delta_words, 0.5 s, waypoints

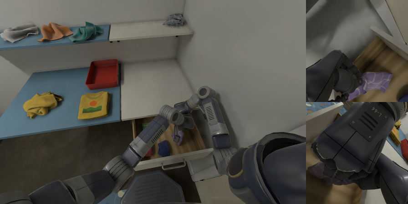R 158 642 371, 2 100 9, -99 3 -17, 0, tips 19 44 123, 20 59 124, 8 53 126, -13 50 121, -27 52 109. L 175 640 296, -3 99 17, -100 -2 -5, 0, tips 13 -33 124, 17 -47 124, 4 -46 126, -12 -47 122, -27 -49 109. Base. Head -10 52. Camera 1409, -1 79 61, 100 1 0

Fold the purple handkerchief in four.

R left 32 up 22 near 1 tipnear 1 tipleft 5t502536478i500481492m497487493r500500500l500500500 L left 33 up 22 near 1 tipleft 5t504481494i502511495m501506497r500500500l500500500 B500500500
